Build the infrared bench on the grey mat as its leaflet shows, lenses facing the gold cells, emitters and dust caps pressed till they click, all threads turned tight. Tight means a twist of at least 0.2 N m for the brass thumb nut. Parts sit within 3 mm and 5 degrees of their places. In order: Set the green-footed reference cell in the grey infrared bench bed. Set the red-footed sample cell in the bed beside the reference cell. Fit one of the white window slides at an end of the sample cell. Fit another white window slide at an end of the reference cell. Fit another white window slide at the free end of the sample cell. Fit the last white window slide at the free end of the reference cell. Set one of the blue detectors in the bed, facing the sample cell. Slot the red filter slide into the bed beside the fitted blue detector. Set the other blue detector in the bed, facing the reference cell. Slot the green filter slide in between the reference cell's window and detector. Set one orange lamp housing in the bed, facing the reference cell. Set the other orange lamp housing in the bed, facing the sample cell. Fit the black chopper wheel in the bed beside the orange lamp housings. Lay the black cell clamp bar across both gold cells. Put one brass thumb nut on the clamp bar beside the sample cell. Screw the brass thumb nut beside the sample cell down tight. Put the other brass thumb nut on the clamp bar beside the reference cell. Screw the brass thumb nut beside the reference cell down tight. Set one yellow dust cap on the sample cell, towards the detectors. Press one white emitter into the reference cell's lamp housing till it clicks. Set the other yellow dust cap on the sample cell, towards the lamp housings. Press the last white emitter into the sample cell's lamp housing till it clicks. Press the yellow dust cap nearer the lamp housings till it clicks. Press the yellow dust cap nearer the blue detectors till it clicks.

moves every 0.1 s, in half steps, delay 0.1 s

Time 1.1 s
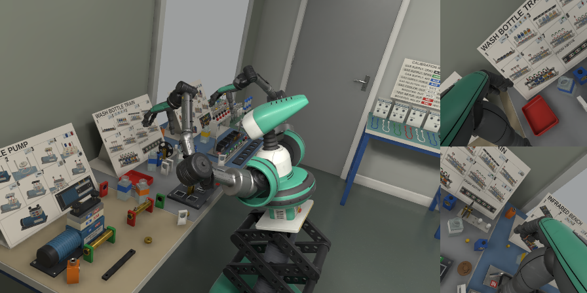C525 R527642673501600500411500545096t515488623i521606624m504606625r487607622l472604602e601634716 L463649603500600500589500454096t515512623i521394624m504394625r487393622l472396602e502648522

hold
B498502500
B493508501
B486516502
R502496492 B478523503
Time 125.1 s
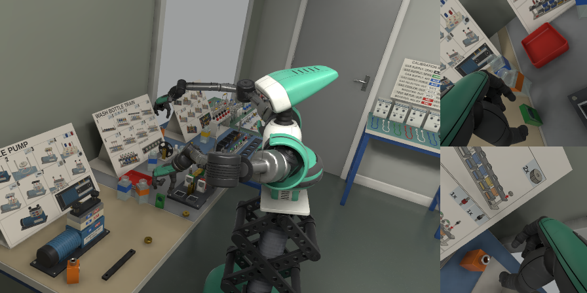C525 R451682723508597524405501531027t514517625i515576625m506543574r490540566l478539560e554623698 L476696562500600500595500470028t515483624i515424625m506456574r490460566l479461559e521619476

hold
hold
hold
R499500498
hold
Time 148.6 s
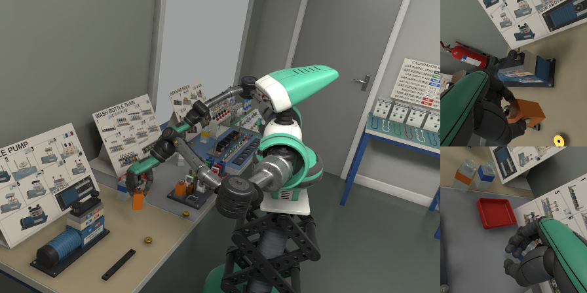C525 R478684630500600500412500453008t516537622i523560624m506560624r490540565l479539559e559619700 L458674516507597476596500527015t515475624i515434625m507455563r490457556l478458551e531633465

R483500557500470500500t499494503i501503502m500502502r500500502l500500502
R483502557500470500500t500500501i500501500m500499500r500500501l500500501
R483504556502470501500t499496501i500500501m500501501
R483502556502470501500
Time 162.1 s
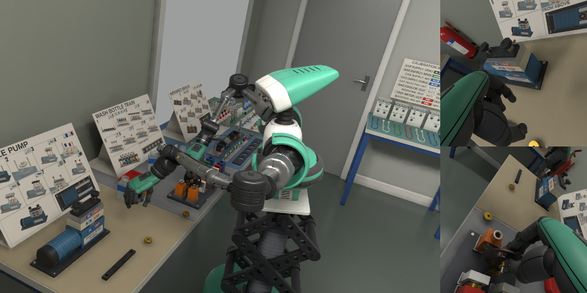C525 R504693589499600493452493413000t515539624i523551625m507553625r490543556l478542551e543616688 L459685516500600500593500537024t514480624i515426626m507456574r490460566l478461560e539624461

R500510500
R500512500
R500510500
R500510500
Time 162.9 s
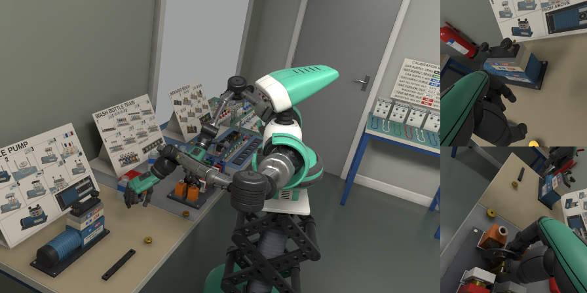C525 R504697589499600493452493412000t515539624i523551625m507553625r490543556l478542551e541619688 L459685516500600500593500537024t514480624i515426626m507456574r490460566l478461560e539624461

R500510500t504512496
R502506499
hold
hold
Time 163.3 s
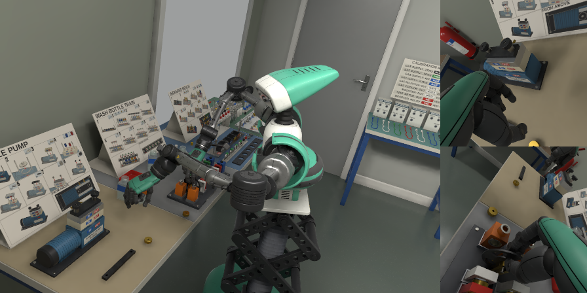C525 R504699589499600493452493412000t515539624i523551625m507553625r490543556l478542551e541620688 L459685516500600500593500537024t514480624i515426626m507456574r490460566l478461560e539624461

hold
Lt501501501i500499500
Lt500508502i501491501m499499509
Lt500519502i503480501m498486535
Lt500526499i507475499m497460547
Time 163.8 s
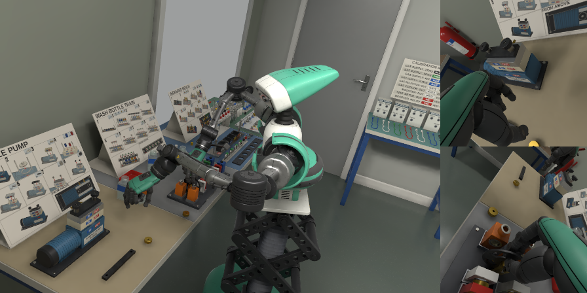C525 R505699589498600493452493412000t515539624i523551625m507553625r490543556l478542551e541620688 L459685516500600500593500537039t514489626i516415627m505455589r490460566l478461560e539624461

Lt501523497i504481498m500441536
Li506488498m502459515
Lm502477501
Lm501491499
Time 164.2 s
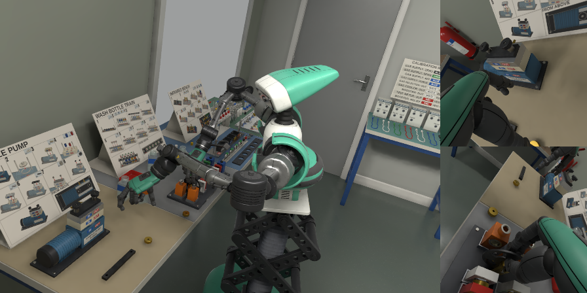C525 R505699589498600493452493412000t515539624i523551625m507553625r490543556l478542551e541620688 L459685516500600500593500537096t515511623i523396625m506400626r490460566l478461560e539624461

hold
Rt502506498i499496498m499497498 L500496494500504500500t500495501i500506500m500508500
R500500500t500501500i500499500m500499500 L498494479500512500500t500490501i500511500m500513500
Rt500499500i500501500m500501500 L498492466500520500500t499486501i500512500m500513500
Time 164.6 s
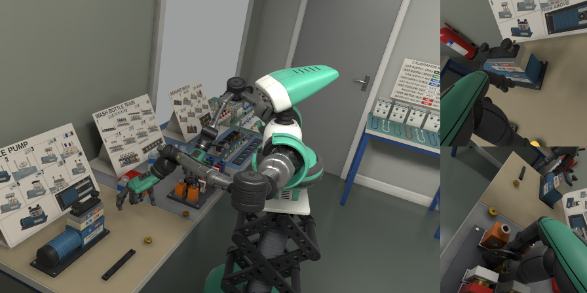C525 R504699589499600493452493412000t515538624i524552625m506553625r490543556l478542551e541620688 L458685514500600500594500533088t516506624i524403625m506403625r490460566l478461560e541625460

Rt500498500i500502500m500502500 L497496461500522500500t499487500i500511500m500512500
Rt500498500i500502500m500502500 L495498461500522500500t500488500i500513500m500512500
Rt500497500i500503500m500503500 L495500461500524500500t500488500i500512500m500512500
R500494500t501494500i500507500m500506500r500500503l500499503 L495502461502524501500t500488500i500512500m500512500
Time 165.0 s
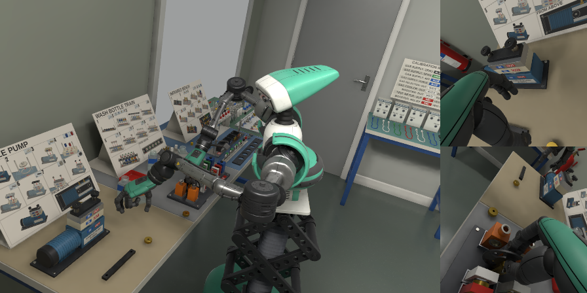C525 R504699589499600493452493412005t514536624i524554625m507556625r490543556l478542551e541620688 L457684506500600500599500516056t515490624i524419625m506419625r490460566l478461560e549630456

R500486500i500507500r500499504 L496504459502522501500t500489500i500512500m500512500
R500474500t501497500r500498507l501498506 L498506460500522500500t500490500i500505500m500506500
R500462500t500501500l501499503e508472500 L498508460500524500500t500492500i500505500m500505500
R498452501r500501503 L495510461500524500500t500497500i500503500
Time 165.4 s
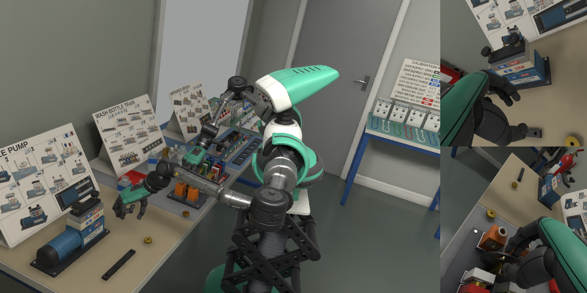C525 R504693589498600493452493412015t515532624i524561625m507561625r490541563l479540556e542617688 L456686496500600500600500497031t515476625i524430625m506430625r490460566l478461560e555633454

R497446503r500500502l500500502 L495512461499524502500i500501500m500501500
R481444515502500499500r500500502 L495514461499524502500t501495499i500503500m500503500r500500499l501500499
R454444534504498499500r500499502 L496516459500522500500t500498500i500501500m500501500r500500501l501500500
R431452550504498499500l500500502 L495520461500522500500t500496499i500503499m500502499r500500499
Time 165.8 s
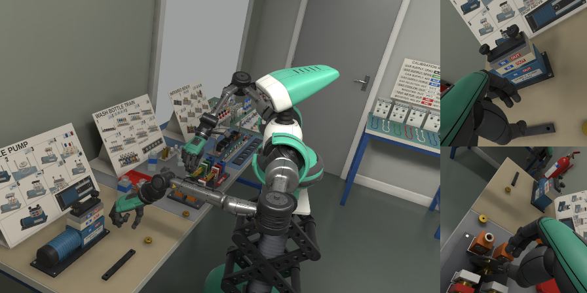C525 R500683592499600495452495412014t515533624i524561625m507561625r490541565l478540558e546612690 L455689489500600500598500482026t515474624i524432625m506432625r490460565l479461559e558634454

R417466561504496499500 L495524461500522500500t500501500i500499500m500499500r500500501
R413480566505496497500l501500501 L496528463500522500500i500499500
R413490566507496498500e489518497 L497532468500520500500
R424498557506498500500e485510493 L498538472498516501500
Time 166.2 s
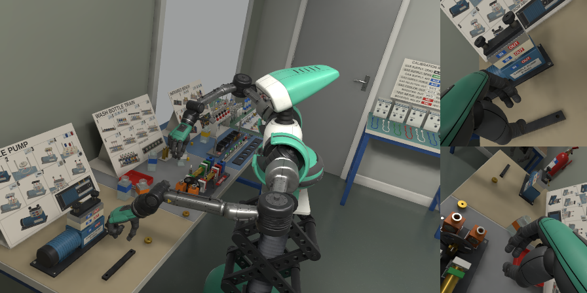C525 R482677605500600498455499411014t515533624i524561625m507561625r490540566l479540559e546616691 L454695481500600500594500467027t515474624i524432625m506432625r490460566l479461560e558635454

R444506541 L497542476498514501500
R465506525504498501500 L498542485500510500500
L500544492
L501542496500502500500
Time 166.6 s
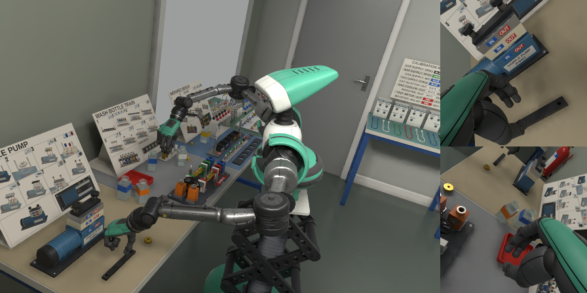C525 R473678612500600501456501410014t515533624i524561625m507561625r490540566l479540559e544618690 L454704478500600500592500461027t515474624i524432625m506432625r490460566l479461560e556635454

R502500501 L501538498
L500528500
hold
hold
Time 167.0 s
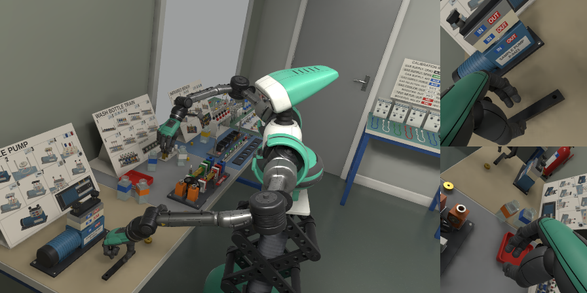C525 R473678612500600501456501410014t515533624i524561625m507561625r490540566l479540559e544618690 L454710477501600500592499460027t515474624i524432625m506432625r490460566l479461560e554635455

hold
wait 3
L502500499
hold
hold
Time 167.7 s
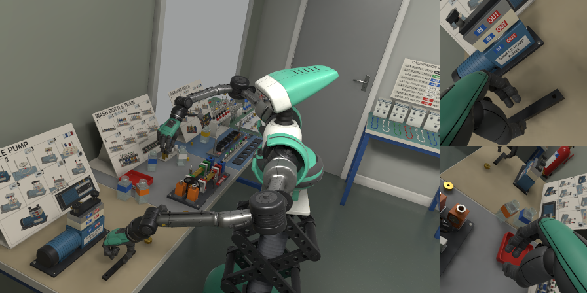C525 R473678612500600501456501410014t515533624i524561625m507561625r490540566l479540559e544618690 L454710477500600500592500460027t515474624i524432625m506432625r490460566l479461560e554635455

hold
L500502500
L499506502
L501510504499502502500
L501510502
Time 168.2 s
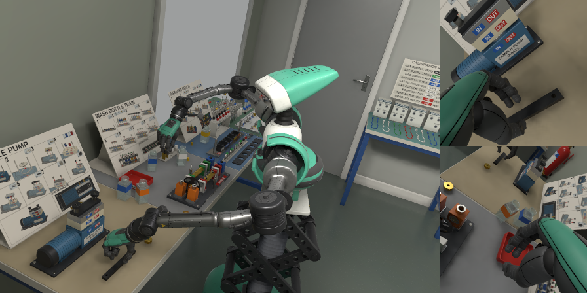C525 R473678612500600501456501410014t515533624i524561625m507561625r490540566l479540559e544618690 L454711478500600500591500460027t515474624i524432625m506432625r490460566l479461560e554635455

L501510502
L499510502
L500512500
L502512501
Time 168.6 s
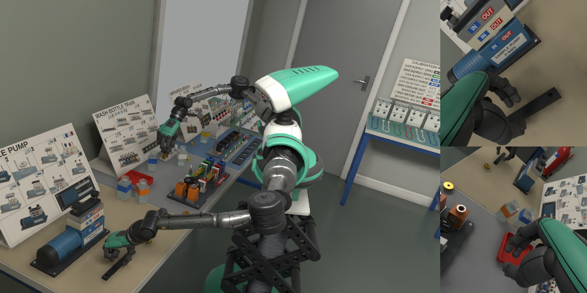C525 R474678612500600501456501410014t515533624i524561625m507561625r490540566l479540559e544618690 L454714478500600500591500459027t515474624i524432625m506432625r490460566l479461560e553635455

L502512501
L500510500
L500510500
L500512500
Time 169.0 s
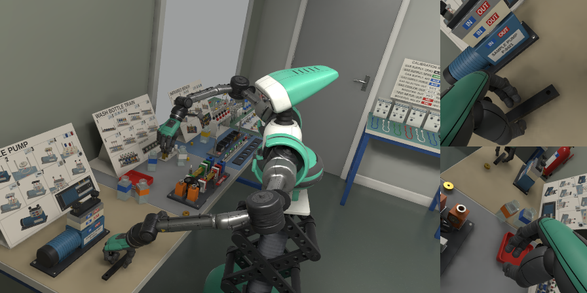C525 R474678612500600501456501410014t515533624i524561625m507561625r490540566l479540559e544618690 L454716478499600500591500459028t515475624i524432625m506432625r490460566l479461560e552635455

L500500500
hold
L500500500
hold
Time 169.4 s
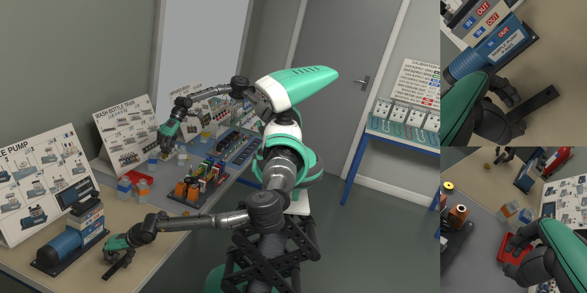C525 R473679612500600501456501410014t515533624i524561625m507561625r490540566l479540559e544618690 L454716478500600500591500459028t515475624i524432625m506432625r490460566l479461560e552635455

hold
hold
L502500501t500495500i500505500m500505500
L504498499t500490500i500510500m500510500
Lt500496500i500501500m500502500r500500499
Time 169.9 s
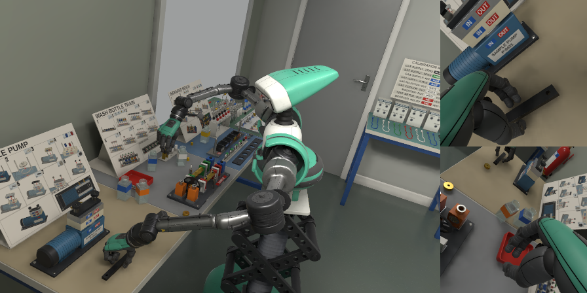C525 R474678612500600501456501410014t515533624i524561625m507561625r490540566l479540559e544618690 L454716478500600500591500459023t515473624i524435625m506434625r490460566l479461560e553635455

Lt501489497i499504498m500504498r500500497l500500498
L500500500t502484494i498506497m500506496l500500497
Lt502483494i499508498m500508497r500500497
Lt501485495i499508498r500500497l501500497
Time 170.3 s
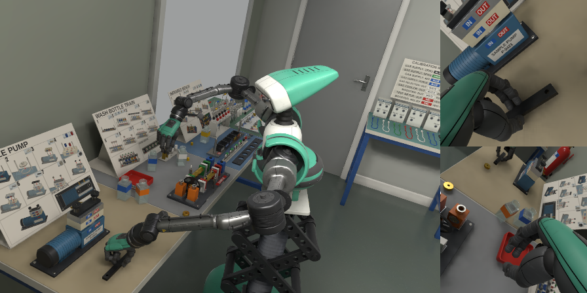C525 R473678612500600501456501410014t515533624i524561625m507561625r490540566l479540559e544618690 L455716478500600500591500459013t516466623i523437624m506437624r490460564l479461557e553635455

L500494500i499509498m500508497r500500497
L500470500t501485495m499509497r500500497l501499498
L501440502r500500497l500500498
L505410512502504501500
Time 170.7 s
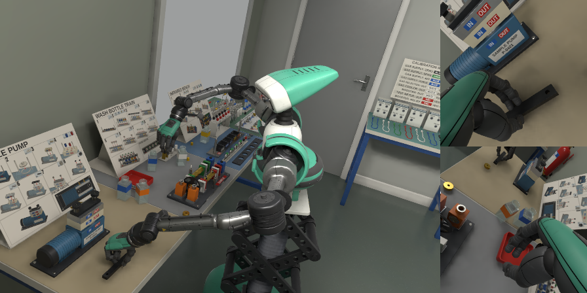C525 R473678612500600501456501410014t515533624i524561625m507561625r490540566l479540559e544618690 L455712478500600500591500459013t515466623i523438625m506438625r490460560l479460554e555635454

L512396529502510499500r500499498l500500498
L524402558500518500500
L535420584500528500500
L543438601501534498500r500499499l500499499
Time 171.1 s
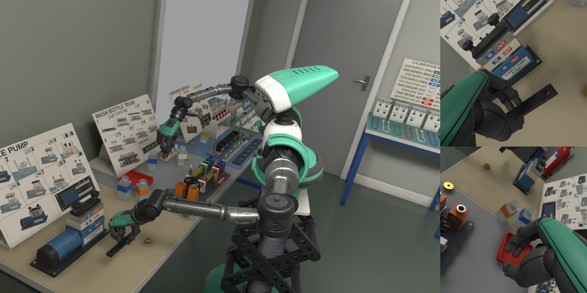C525 R474678612500600501456501410014t515533624i524561625m507561625r490540566l479540559e544618690 L458692486499600500587501451013t515466623i523438625m506438625r490459558l479460552e560636453

L546450610501536498500
L549460615501538498500
L549468615501538498500i499509497r499499499l500499499
L550474618501538498500
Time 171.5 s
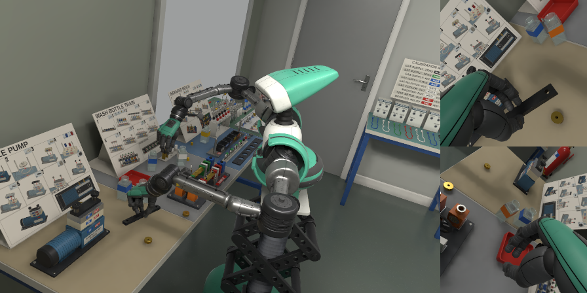C525 R474678612500600501456501410014t515533624i524561625m507561625r490540566l479540559e544618690 L468682509500600500571500430013t515466623i523438625m506438625r490458557l478459552e559634454

L550480619500538500500
L550484619502540501500
L550486618502540499500
L550488618501538498500e437474523
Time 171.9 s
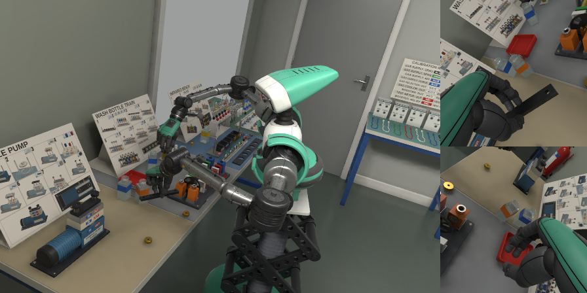C525 R474678612500600501456501410014t515533624i524561625m507561625r490540566l479540559e544618690 L479678534500600500549500413013t515466623i524438625m506438625r490458556l478458551e550631456

L550492619500538500500e429468529
L550496619502538501500e426466538
L552500618502538499500e421468547
L550500618501538498500e418468559
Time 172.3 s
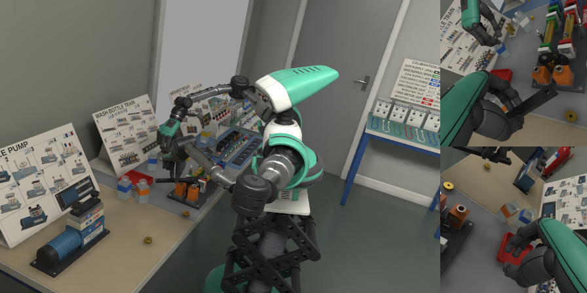C525 R474679612500600501456501410014t515533624i524561625m507561625r490540566l479540559e544618690 L490677559500600499522500403013t515466623i524438625m506438625r490458556l478458551e534624464

L550504618500538500500e413472572
L550506618502538501500e418478586
L548510617502538501500e420488593
L548514617502538501500e425494605
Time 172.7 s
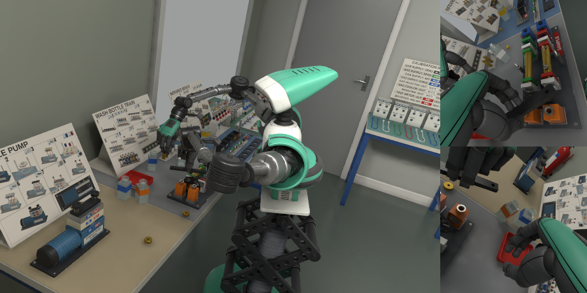C525 R473678612500600501456501410014t515533624i524561625m507561625r490540566l479540559e544618690 L501678583500600499494499400013t515466623i524438625m506438625r490458556l478458551e516619482

L548524617501538498500e431502611
L545530614502536501500e442510616
L544544603502534501500e454522611
L531548572502524501500t500484495r500499499
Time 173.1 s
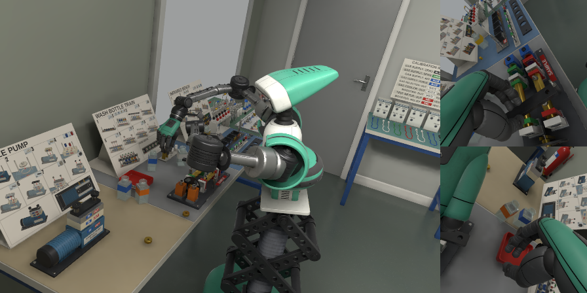C525 R474679612500600501456501410014t515533624i524561625m507561625r490540566l479540559e544618690 L512684607500600498467499405013t515466623i524438625m506438625r490458556l478458551e504621506

L515546540502512501500
L504530514
hold
L498500499502500501500
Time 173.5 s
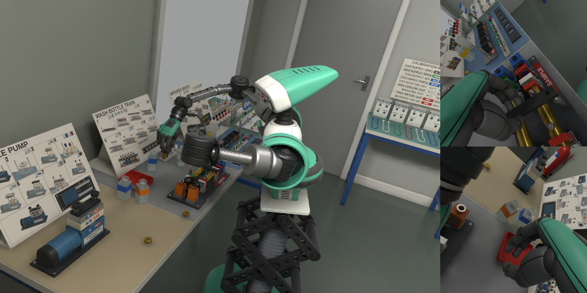C525 R473678612500600501456501410014t515533624i524561625m507561625r490540566l479540559e544618690 L515691615500600499459499409013t514466624i524439625m506438625r490457556l478458551e502624512

hold
hold
hold
L503502497501496502500
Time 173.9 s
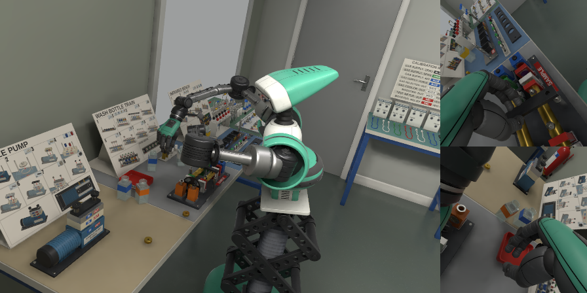C525 R473678612500600501456501410014t515533624i524561625m507561625r490540566l479540559e544618690 L515691615500600500459500409013t514466624i524439625m506438625r490457556l478458551e502625512

L506504495501494502500
L506506495
L501508498
L500512500
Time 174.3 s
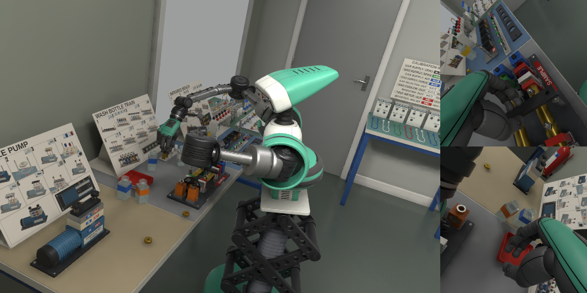C525 R474678612500600501456501410014t515533624i524561625m507561625r490540566l479540559e544618690 L515693614499600500462500408013t514466624i524439625m506438625r490457556l478458551e502624511

L500512500
L500512500
L500510500
L500510500
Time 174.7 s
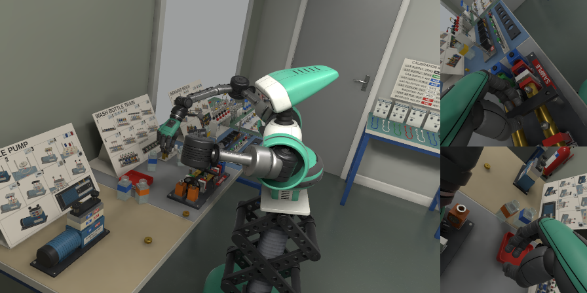C525 R474678612500600501456501410014t515533624i524561625m507561625r490540566l479540559e544618690 L515695614499600500462500408013t514466624i524439625m506438625r490457556l478458551e502625511

L500512500
L500512500
L500510500
L500498500
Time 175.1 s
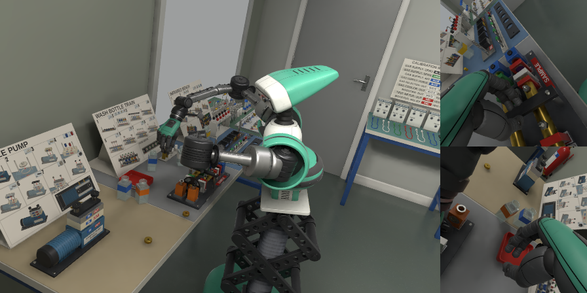C525 R474678612500600501456501410014t515533624i524561625m507561625r490540566l479540559e544618690 L515697614499600500462500408013t514467624i524439625m506439625r490457556l478458551e502626512

L500498500
hold
hold
hold
Lt502484494
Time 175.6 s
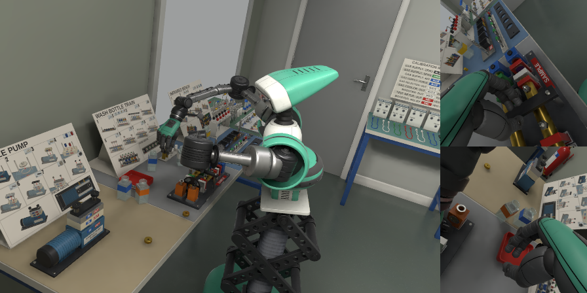C525 R474678612500600501456501410014t515533624i524561625m507561625r490540566l479540559e544618690 L515697614499600500462500408013t514467624i524439625m506438625r490457556l478458551e502626512

hold
L501498498497500497500
L502498499495502494500
L502502499
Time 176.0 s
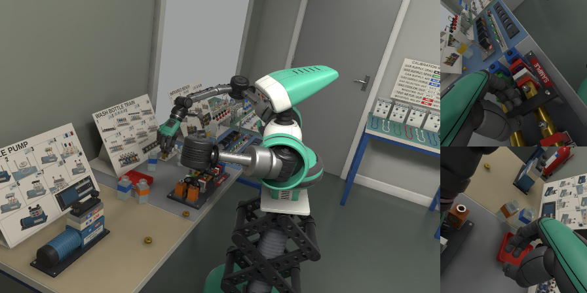C525 R473678612500600501456501410014t515533624i524561625m507561625r490540566l479540559e544618690 L516697614501600498461499408013t514467623i524439625m506438625r490457556l478458551e502627512

L500506500
L500508500
L501510498
L501510498
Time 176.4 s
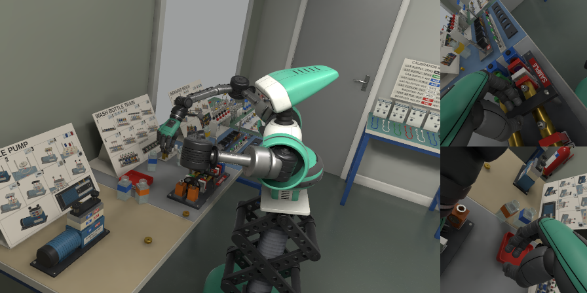C525 R474678612500600501456501410014t515533624i524561625m507561625r490540566l479540559e544618690 L516698614502600498461499408013t514466623i524439625m506438625r490457556l478458551e501628512

L500508500
hold
hold
L500502500t502485495i499507498m500507497
L500498500t501493498i499503499m500503499
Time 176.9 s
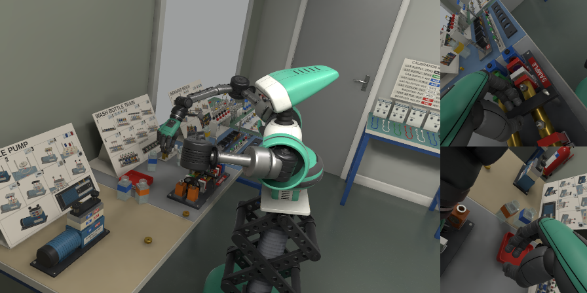C525 R474678612500600501456501410014t515533624i524561625m507561625r490540566l479540559e544618690 L516699614502600498461499408013t514467624i524439625m506439624r490457556l478458551e501628512

Lt500501500i500499500m500499500
L501496498
L499476496t500501500i500498500m500498500
L495456490500498500500t500502500i500498500m500498500
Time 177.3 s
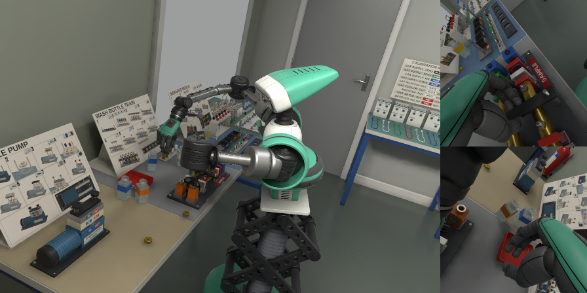C525 R473678612500600501456501410014t515533624i524561625m507561625r490540566l479540559e544618690 L516697614502600498461499408016t514469624i524437625m506437625r490457556l478458551e502628512

L481446467500492500500t500503500i500498500m500498500r500501501l500500501e513470458
L468448440500486500500t500503500i500498500m500498500r500502504l500501504e523470432
L454456417500482500500i500498500m500498500l501503504e533480412
L447466405500478500500t501502501r500501506l500501504
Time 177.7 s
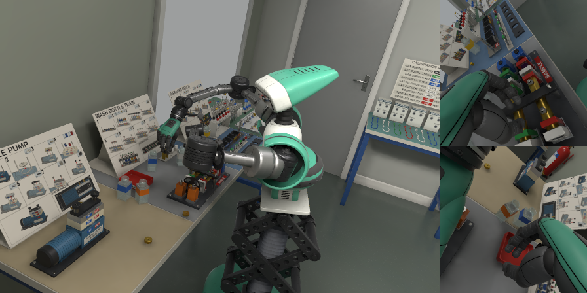C525 R474678612500600501456501410014t515533624i524561625m507561625r490540566l479540559e544618690 L508686600501600499471499404022t514472624i524434625m506434625r490459560l478461554e506622499

L443476399500478500500i500499501r500501505l500500503
L443480397500478500500r500500504l500500503
L443486397500478500500r500500502e558506419
R503498497t500496500i500503500m500504500 L443488397499476502500r500500502l501500502e558506432
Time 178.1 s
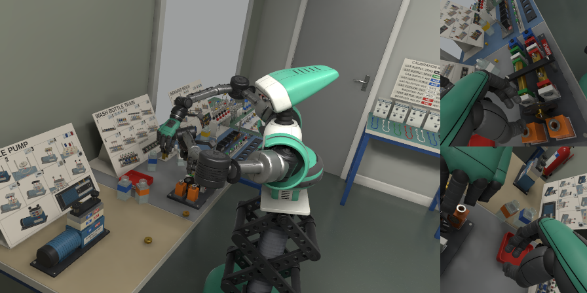C525 R473678612500600501456501410014t515533624i524561625m507561625r490540566l479540559e544618690 L497682581501600500486500401025t515473625i524434626m506434625r490459564l478461558e517624479

R514494475t500491500i500508500m500509500 L441490397499476502500e558510440
R526494447 L441494397498478499500l501500501e556514446
R539496418500498500500i500505500 L441496397498478499500e554512454
R550502398 L443496397500476500500e551510461
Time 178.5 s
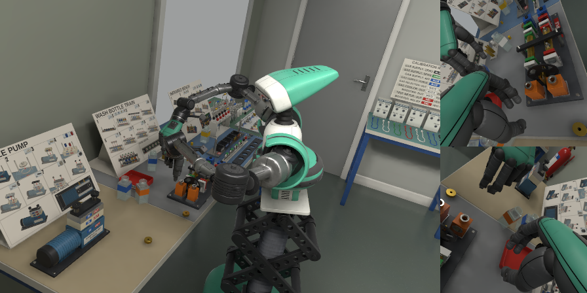C525 R480678599500600501456501410031t515524624i524569625m507570625r490540566l479540559e541615687 L482680557501600500505500400025t515473625i524434626m506434625r490460566l479461559e530626467

R554510389500498500500 L443498397499476502500
R557518388500496500500 L441500397499478502500
R556526390e457472427 L441504397498478499500
R556534391498498501500e460468417 L441506399498476499500m501500501
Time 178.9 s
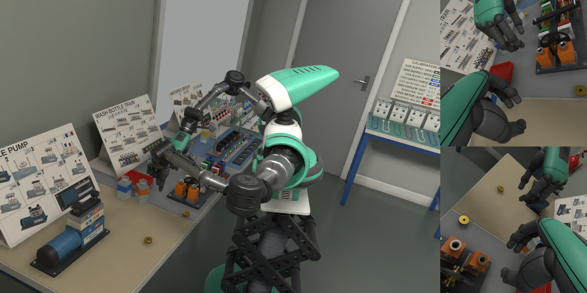C525 R490682578500600502458502409031t515524624i524569625m507570625r490540566l479540559e533608674 L472681538500600500520500402024t515473625i524434626m506434625r490460566l479461559e538629461

R552548397498498501500 L444508402499476502500
R550560404 L447512407499478502500
R541576418 L460516425499484502500
R534588437498498499500e459578450 L473520450498490501500
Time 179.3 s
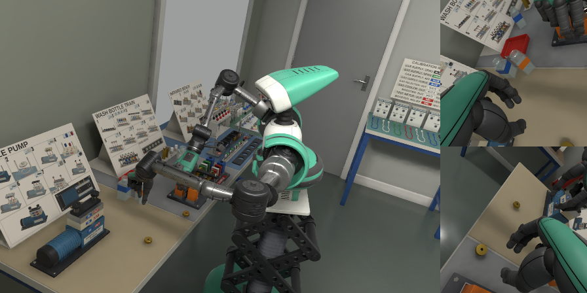C525 R501697557500600502459501409031t515524624i524569625m507570625r490540566l479540559e524607655 L460684517500600500535500406025t515473625i524434626m507434626r490460566l479461559e541631459

R520582462e466602481 L486512477
R507564485e481578494 L495504496
R501534496499502502500
R502512501 L502498501
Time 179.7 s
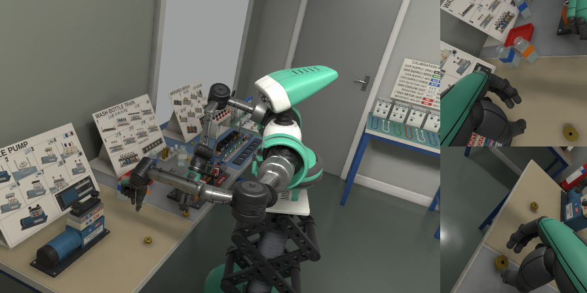C525 R503708553500600501460501408031t515524624i524569625m507570625r490540566l479540559e519622651 L458685516500600499536499407025t515473625i524434626m507434626r490460566l479461559e541631460

hold
hold
hold
R499504502
